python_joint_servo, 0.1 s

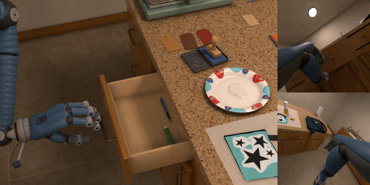R joints 141 -1 42 115 81 40 -66, 599 27 440, 0 0 -100, 100 0 0, 154, tips 26 -17 196, 37 167 199, 7 168 200, -22 168 194. L joints -8 55 113 101 -58 104 -45, 350 581 33, 54 54 -64, -45 -45 -77, 48, tips 26 -37 197, 37 -112 199, 7 -112 199, -22 -114 194. Torso joints 424. Camera 1004 -95 1176, -38 59 -72, 86 50 -4
right.servo_j([2.461, -0.018, 0.727, 2.015, 1.421, 0.705, -1.149])
right.gripper.move(0.154)
right.move_thumb(0.026, -0.017, 0.196)
right.move_index(0.037, 0.167, 0.199)
right.move_middle(0.007, 0.168, 0.200)
right.move_ring(-0.022, 0.168, 0.194)
left.servo_j([-0.140, 0.957, 1.974, 1.764, -1.016, 1.817, -0.782])
left.gripper.move(0.048)
left.move_thumb(0.026, -0.037, 0.197)
left.move_index(0.037, -0.112, 0.199)
left.move_middle(0.007, -0.112, 0.199)
left.move_ring(-0.022, -0.114, 0.194)
torso.move(0.424)

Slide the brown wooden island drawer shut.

right.servo_j([2.460, -0.018, 0.727, 2.014, 1.422, 0.705, -1.151])
left.servo_j([-0.089, 1.002, 2.018, 1.708, -0.950, 1.701, -0.753])
left.gripper.move(0.050)
left.move_index(0.037, -0.113, 0.200)
left.move_middle(0.008, -0.114, 0.200)
left.move_ring(-0.022, -0.113, 0.194)
